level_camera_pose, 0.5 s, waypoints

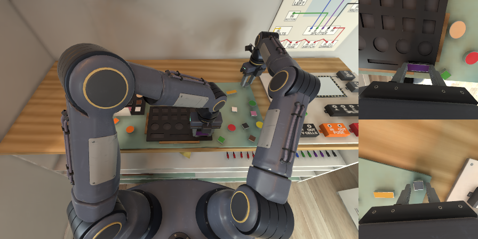R 354 575 612, 0 100 0, 93 0 36, 38. L 95 571 309, 0 100 0, 100 0 2, 55. Base. Head -1 56. Camera 610, 0 83 55, 100 0 0
R589644403500600500593500536038 L524643327500600500600500502055 B500500500 E500500

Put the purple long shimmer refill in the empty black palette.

R589646403500600500593500536019 L524645327500600500600500502065
